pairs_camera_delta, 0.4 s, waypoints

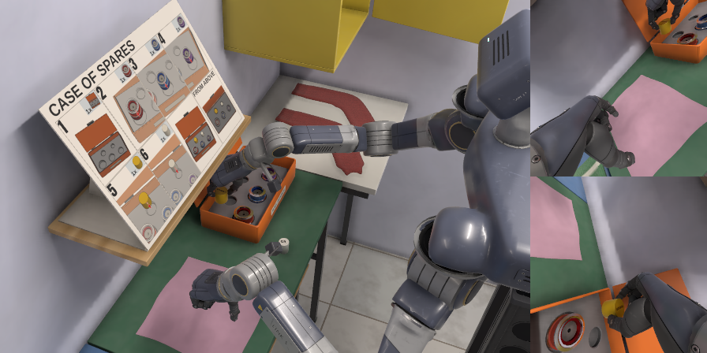R -114 42 1458, -20 49 85, -95 13 -30, 16, tips 15 26 124, 15 69 125, 6 45 63, -10 42 56, -22 42 51. L -102 278 1198, 0 74 68, 80 41 -44, 49, tips 15 -3 125, 15 -90 125, 6 -43 74, -10 -40 66, -21 -39 60. Base. Camera 1132, 1 -74 -68

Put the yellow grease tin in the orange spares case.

R: position x=+17 y=-31 z=+45 rotation rx=+0.1 ry=+0.3 rz=+0.2 grip=-16 thumb thumb_x=+2 thumb_y=+22 thumb_z=-6 index index_x=+3 index_y=-22 index_z=-6 middle middle_x=+0 middle_y=+0 middle_z=+0 ring ring_x=+0 ring_y=+0 ring_z=+0 little little_x=+1 little_y=-1 little_z=+1 | L: position x=+0 y=+0 z=+0 thumb thumb_x=+0 thumb_y=+0 thumb_z=+0 index index_x=+0 index_y=+0 index_z=+0 middle middle_x=+0 middle_y=+0 middle_z=+0 ring ring_x=+0 ring_y=-1 ring_z=-1 little little_x=+0 little_y=+0 little_z=+0 | base forward=+0 left=+0 turn_left=+0.0
